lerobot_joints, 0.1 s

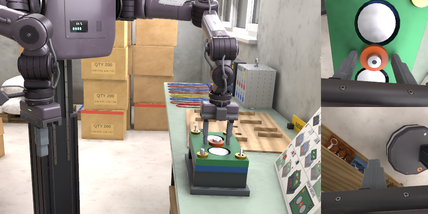R joints 102 71 -120 122 -72 -6 49, 370 -300 167, 0 0 -100, -100 0 0, 0. L joints 88 31 -110 77 -69 3 90, 545 191 122, 0 0 -100, 73 68 0, 60. Torso joints 846. Base. Camera 1102 -676 491, -66 71 -26, 73 69 3
{"right_j1.pos": 102.1, "right_j2.pos": 71.1, "right_j3.pos": -119.8, "right_j4.pos": 121.9, "right_j5.pos": -71.9, "right_j6.pos": -6.5, "right_j7.pos": 48.5, "right_grip.pos": 0, "left_j1.pos": 88.1, "left_j2.pos": 31.1, "left_j3.pos": -110.5, "left_j4.pos": 76.8, "left_j5.pos": -68.7, "left_j6.pos": 3.0, "left_j7.pos": 89.7, "left_grip.pos": 54, "t1.pos": 845.6, "forward.pos": 0.0, "left.pos": 0.0, "turn_left.pos": 0.0}

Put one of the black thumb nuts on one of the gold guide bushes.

{"right_j1.pos": 102.1, "right_j2.pos": 71.1, "right_j3.pos": -119.8, "right_j4.pos": 121.9, "right_j5.pos": -71.9, "right_j6.pos": -6.5, "right_j7.pos": 48.5, "right_grip.pos": 0, "left_j1.pos": 88.8, "left_j2.pos": 31.4, "left_j3.pos": -110.1, "left_j4.pos": 77.5, "left_j5.pos": -69.6, "left_j6.pos": 3.2, "left_j7.pos": 89.9, "left_grip.pos": 54, "t1.pos": 845.8, "forward.pos": -0.1, "left.pos": 0.0, "turn_left.pos": 0.0}
